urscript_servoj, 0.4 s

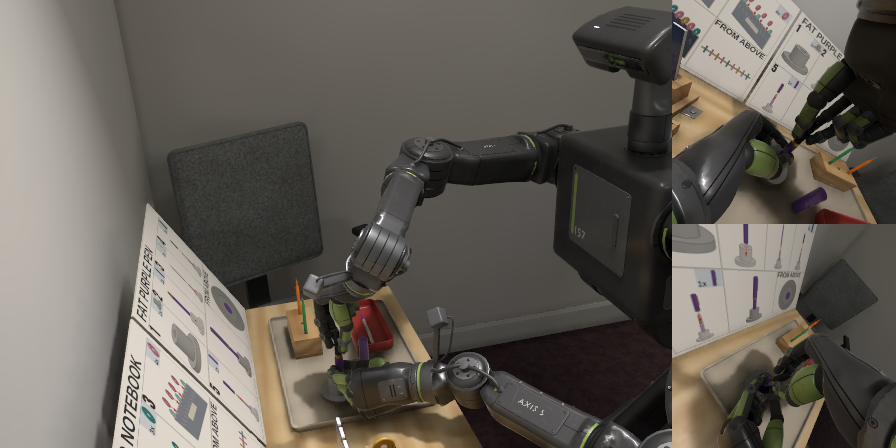R joints 99 -9 -101 55 -105 108 -54, 558 8 106, 0 0 -100, 38 -92 0, 9, tips 14 31 124, 24 55 125, 6 56 126, -10 41 56, -22 42 51. L joints 45 38 -67 107 -8 -32 146, 552 11 56, 33 -90 -27, -94 -34 0, 0, tips 15 -39 123, 16 -60 124, 7 -45 63, -10 -43 56, -22 -42 51. Torso joints 299. Base. Camera 721 919 723, -17 -90 -41, -97 22 -7
servoj([1.7289, -0.1507, -1.7645, 0.9608, -1.8311, 1.8871, -0.9366]) # right
rq_move(231) # right
set_thumb([0.014, 0.031, 0.124]) # right
set_index([0.024, 0.055, 0.125]) # right
set_middle([0.006, 0.056, 0.126]) # right
set_ring([-0.010, 0.041, 0.056]) # right
set_little([-0.022, 0.042, 0.051]) # right
servoj([0.7819, 0.6684, -1.1756, 1.8639, -0.1376, -0.5618, 2.5418]) # left
rq_move(255) # left
set_thumb([0.015, -0.039, 0.123]) # left
set_index([0.016, -0.060, 0.124]) # left
set_middle([0.007, -0.045, 0.063]) # left
set_ring([-0.010, -0.043, 0.056]) # left
set_little([-0.022, -0.042, 0.051]) # left
set_torso([0.299])
set_base([0.000, 0.000, 0.0000])

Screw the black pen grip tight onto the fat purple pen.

servoj([1.7484, 0.1521, -1.7305, 1.4627, -2.0221, 1.5109, -1.4555]) # right
rq_move(202) # right
set_thumb([0.015, 0.031, 0.124]) # right
set_index([0.024, 0.063, 0.125]) # right
set_middle([0.007, 0.064, 0.125]) # right
set_ring([-0.010, 0.040, 0.065]) # right
set_little([-0.021, 0.039, 0.059]) # right
servoj([0.7790, 0.6677, -1.1743, 1.8614, -0.1416, -0.5593, 2.5430]) # left
set_thumb([0.021, -0.075, 0.102]) # left
set_index([0.028, -0.011, 0.088]) # left
set_little([-0.022, -0.042, 0.050]) # left
set_torso([0.300])
